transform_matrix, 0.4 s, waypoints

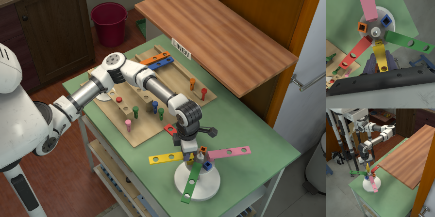R 627 -308 207, 0 0 -100, -45 -89 0, 28. Camera 84 -879 1411, 39 50 -77, 80 -60 1
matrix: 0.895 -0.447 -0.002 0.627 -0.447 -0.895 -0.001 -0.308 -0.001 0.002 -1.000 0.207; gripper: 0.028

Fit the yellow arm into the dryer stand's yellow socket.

matrix: 0.897 -0.443 -0.003 0.627 -0.443 -0.897 -0.002 -0.308 -0.002 0.003 -1.000 0.199; gripper: 0.000
